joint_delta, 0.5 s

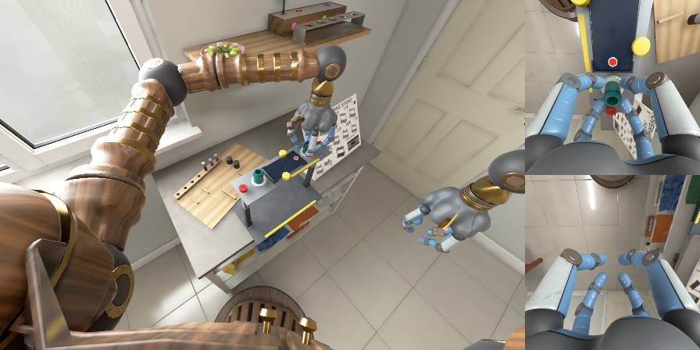R joints 91 84 -89 139 86 -95 47, 426 -410 249, 0 0 -100, 100 2 0, 38, tips 0 -29 179, 28 0 179, 0 29 178, -28 0 179. L joints 20 93 -86 97 93 -93 -8, 649 -44 315, 0 0 -100, -8 100 0, 45, tips 0 32 178, 32 0 179, 0 -32 179, -32 1 178. Torso joints 431. Base. Camera 110 12 808, 60 13 -79, 21 -98 0

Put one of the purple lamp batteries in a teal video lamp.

R500499497500497501500501t500500500i501500500m500499499r501500500 L508519528499523475495499t500498500i498500500m500501500r501500501 T502 B500500500
